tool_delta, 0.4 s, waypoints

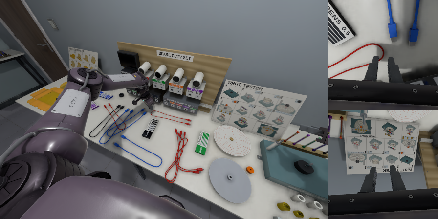R 531 343 228, 12 62 78, -99 0 16, 26. L -105 606 598, 16 98 13, -60 0 80, 18. Base. Head 24 46. Camera 658, 0 72 69, 100 0 0

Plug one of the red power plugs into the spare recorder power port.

R500500500 L497501538498500486500 B500500500
